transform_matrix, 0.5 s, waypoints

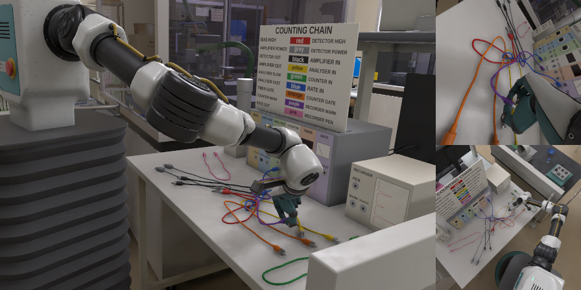R 361 -508 821, 22 -13 -97, 52 86 0, 2, tips 18 33 106, 19 56 108, 7 45 63, -10 43 56, -22 42 51. Base. Camera -395 -961 1266, 70 66 -27, 69 -72 3
matrix: -0.827 0.518 0.217 0.361 0.502 0.855 -0.128 -0.508 -0.252 0.002 -0.968 0.821; gripper: 0.002; thumb: 0.018 0.033 0.106; index: 0.019 0.056 0.108; middle: 0.007 0.045 0.063; ring: -0.010 0.043 0.056; little: -0.022 0.042 0.051
base: 0.000 0.000 0.000

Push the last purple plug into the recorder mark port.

matrix: -0.857 0.458 0.235 0.436 0.442 0.889 -0.120 -0.522 -0.264 0.001 -0.964 0.808; gripper: 0.000; thumb: 0.017 0.037 0.104; index: 0.021 0.045 0.102; middle: 0.007 0.045 0.062; ring: -0.011 0.042 0.056; little: -0.021 0.041 0.051
